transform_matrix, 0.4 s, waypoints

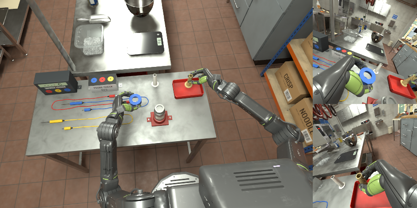R 621 -57 118, 22 80 -56, 96 -26 1, 15, tips 15 29 125, 24 58 126, 6 59 125, -10 43 56, -22 42 51. L 496 237 173, 39 -71 -58, -87 -49 1, 50, tips 15 -14 124, 23 -78 125, 7 -79 125, -10 -43 55, -22 -42 51. Base. Camera 66 168 995, 44 -3 -90, -10 -99 -1
right matrix: 0.144 0.965 0.220 0.621 0.544 -0.263 0.797 -0.057 0.827 0.005 -0.562 0.118; gripper: 0.015; thumb: 0.015 0.029 0.125; index: 0.024 0.058 0.126; middle: 0.006 0.059 0.125; ring: -0.010 0.043 0.056; little: -0.022 0.042 0.051
left matrix: 0.287 -0.874 0.392 0.496 -0.504 -0.485 -0.714 0.237 0.815 0.007 -0.580 0.173; gripper: 0.050; thumb: 0.015 -0.014 0.124; index: 0.023 -0.078 0.125; middle: 0.007 -0.079 0.125; ring: -0.010 -0.043 0.055; little: -0.022 -0.042 0.051
base: 0.000 0.000 0.000

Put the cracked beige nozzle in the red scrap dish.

right matrix: 0.144 0.965 0.220 0.621 0.544 -0.263 0.797 -0.057 0.827 0.005 -0.562 0.109; gripper: 0.001; thumb: 0.017 0.048 0.119; index: 0.022 0.046 0.122; middle: 0.005 0.052 0.122
left matrix: 0.287 -0.874 0.391 0.496 -0.504 -0.485 -0.715 0.237 0.815 0.008 -0.580 0.173; gripper: 0.035; thumb: 0.018 -0.058 0.109; index: 0.022 -0.056 0.120; middle: 0.006 -0.057 0.118; little: -0.021 -0.042 0.051
